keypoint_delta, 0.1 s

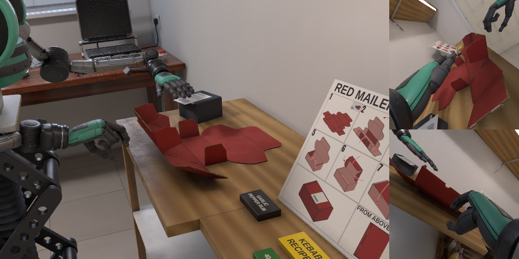R -240 460 1077, 59 77 22, 72 -63 27, 35, tips 15 22 124, 24 72 126, 6 72 125, -9 40 66, -21 39 60. L -107 456 1364, 21 89 -41, -38 46 80, 31, tips 61 -101 75, 26 -142 99, 4 -152 104, -17 -139 103, -40 -120 89. Base. Camera 543, -3 36 93, 100 8 0

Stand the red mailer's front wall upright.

R503493504497502498498503498t500500500i500500500m500500500l500500500 L500500500502498496498502504t495497499i500498498m500499498r500495494l500497497 B500500500
